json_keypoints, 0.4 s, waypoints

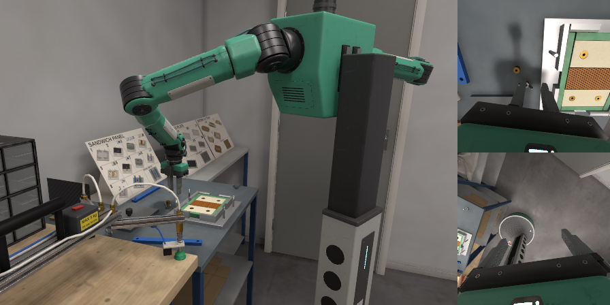R 285 -488 462, 0 0 -100, -35 -94 0, 110. L 514 290 75, -1 0 -100, -94 -35 1, 30. Base. Camera -576 971 550, 72 -65 -24, -66 -75 2
{"right": {"points": [285.3, -488.2, 581.9, 307.4, -426.9, 461.9, 262.2, -548.8, 461.8]}, "left": {"points": [515.0, 290.3, 194.6, 490.1, 281.7, 74.8, 537.1, 299.0, 74.3]}, "base": [0.0, 0.0, 0.000]}

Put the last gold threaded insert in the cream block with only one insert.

{"right": {"points": [285.6, -488.2, 581.7, 307.7, -426.9, 461.8, 262.6, -548.8, 461.7]}, "left": {"points": [561.8, 300.4, 186.5, 536.3, 290.7, 66.7, 585.7, 310.1, 66.4]}}
